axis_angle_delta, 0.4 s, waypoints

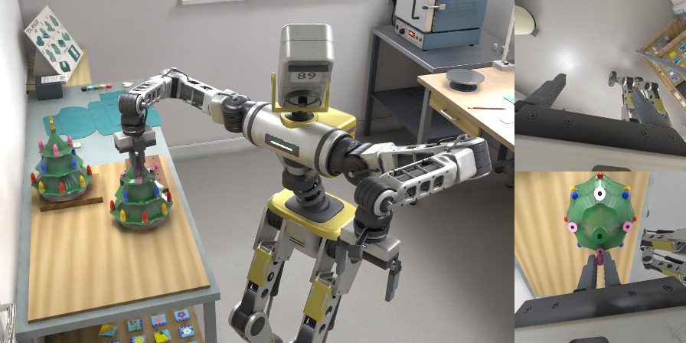R 300 -396 1021, 0 0 -100, -95 31 0, 12. L 359 435 1105, 0 0 -100, 0 -100 0, 110. Base. Camera 1221 917 1942, -64 -58 -51, -67 74 0

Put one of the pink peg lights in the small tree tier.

right position: 0.1 0.0 -1.5; gripper: 0.0
